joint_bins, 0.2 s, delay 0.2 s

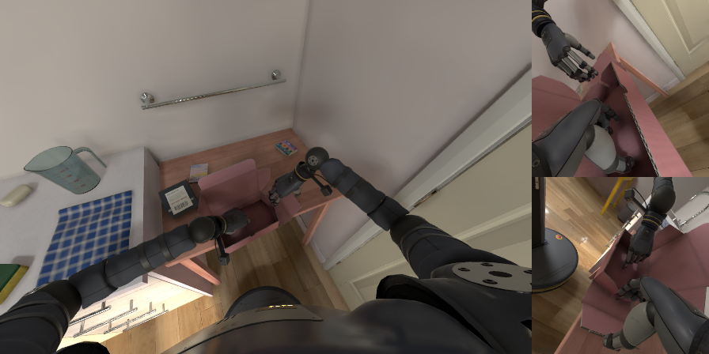R joints 29 35 -38 97 71 -82 -67, 467 -158 83, 12 -9 -99, -18 98 -11, 76, tips 15 1 125, 21 92 126, 4 92 125, -13 93 122, -28 93 108. L joints 30 37 -72 110 24 -47 2, 413 46 16, 23 9 -97, -38 92 -1, 46, tips 10 -5 124, 13 -88 125, 6 -44 72, -10 -41 64, -21 -39 59. Torso joints 786. Base. Head -10 52. Camera 120 -14 691, 61 -11 -79, -17 -98 0

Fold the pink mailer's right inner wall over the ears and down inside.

122 125 139 105 155 127 100 202 128 128 128 128 128 128 128 128 128 128 128 128 128 128 128 128 128 128 128 128 128 128 119 128 128 128 128 128 128 128 128 128 128 128 128 128 128 128 128 128 128 128 128 128
